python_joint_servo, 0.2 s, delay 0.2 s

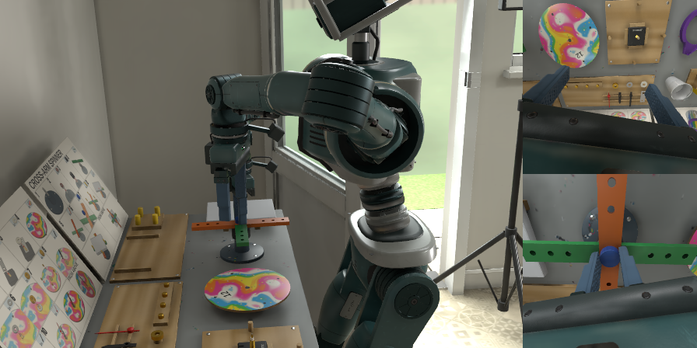R joints 70 47 -92 133 68 -87 72, 301 -145 924, 1 0 -100, -26 97 0, 27. L joints 138 60 -124 133 -67 82 -131, 318 229 1108, 0 0 -100, 27 96 0, 110. Torso joints 454. Base. Camera 321 1279 1507, -5 -95 -31, -100 7 -3
right.servo_j([1.226, 0.826, -1.599, 2.326, 1.194, -1.526, 1.250])
right.gripper.move(0.027)
left.servo_j([2.416, 1.047, -2.166, 2.313, -1.169, 1.437, -2.294])
left.gripper.move(0.110)
torso.move(0.454)
base.move(0.000, 0.000, 0.000)

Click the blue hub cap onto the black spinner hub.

right.servo_j([1.230, 0.827, -1.595, 2.329, 1.202, -1.530, 1.251])
right.gripper.move(0.000)
